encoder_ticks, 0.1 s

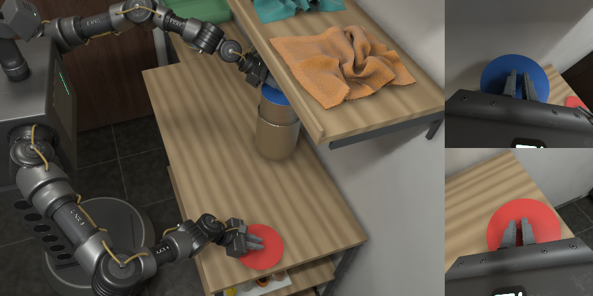R joints 67 63 -94 96 -14 -38 -76, 653 -463 26, 79 -11 -61, -14 -99 0, 14. L joints 109 -6 -126 49 -22 1 -44, 831 -66 312, 76 -42 -49, -48 -88 1, 13. Torso joints 714. Camera 431 -979 1207, 13 61 -78, 97 -22 -1
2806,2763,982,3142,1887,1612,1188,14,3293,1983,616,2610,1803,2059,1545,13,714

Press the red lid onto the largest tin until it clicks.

2805,2765,982,3146,1889,1610,1187,0,3232,2003,657,2634,1812,1990,1487,0,714
